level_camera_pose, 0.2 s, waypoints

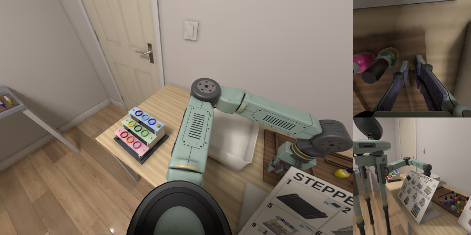R 425 520 191, 0 100 1, -80 0 60, 14. Base. Camera 1347, 0 73 69, 100 0 0
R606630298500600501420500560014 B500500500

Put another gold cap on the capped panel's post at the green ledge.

R606629298500600501420500560000
